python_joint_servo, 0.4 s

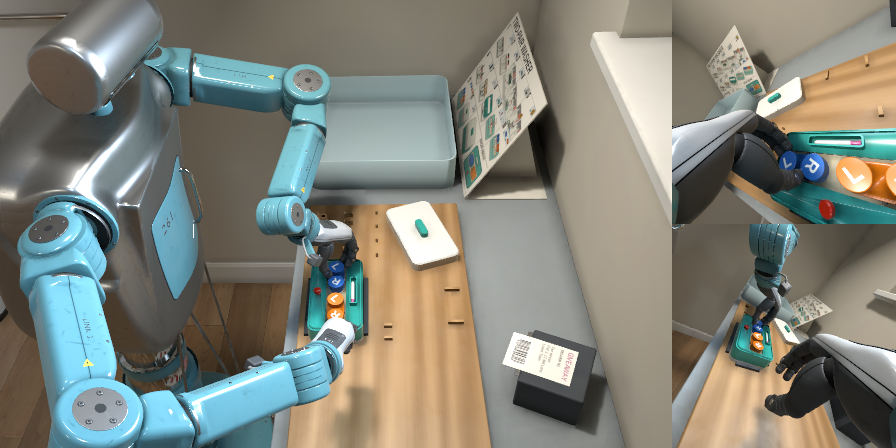R joints 102 69 -118 111 130 -29 -55, 431 -214 130, 0 25 -97, 41 88 22, 33, tips 15 23 125, 24 71 125, 6 71 125. L joints 88 7 -106 106 56 -107 147, 419 45 80, 0 0 -100, -70 -71 0, 31, tips 17 -24 124, 24 -70 125, 6 -70 125. Torso joints 308. Base. Camera 514 -891 1067, -7 73 -68, 100 5 -5
right.servo_j([1.776, 1.211, -2.057, 1.945, 2.269, -0.511, -0.953])
right.gripper.move(0.033)
right.move_thumb(0.015, 0.023, 0.125)
right.move_index(0.024, 0.071, 0.125)
right.move_middle(0.006, 0.071, 0.125)
left.servo_j([1.528, 0.127, -1.854, 1.847, 0.970, -1.873, 2.558])
left.gripper.move(0.031)
left.move_thumb(0.017, -0.024, 0.124)
left.move_index(0.024, -0.070, 0.125)
left.move_middle(0.006, -0.070, 0.125)
torso.move(0.308)
base.move(0.000, 0.000, 0.000)

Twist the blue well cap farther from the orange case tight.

right.servo_j([1.778, 1.211, -2.058, 1.947, 2.266, -0.510, -0.949])
right.gripper.move(0.034)
right.move_middle(0.006, 0.070, 0.125)
left.servo_j([1.525, 0.130, -1.853, 1.850, 0.977, -1.879, 2.561])
left.gripper.move(0.032)
left.move_thumb(0.015, -0.024, 0.124)
left.move_index(0.024, -0.072, 0.125)
left.move_middle(0.006, -0.071, 0.125)
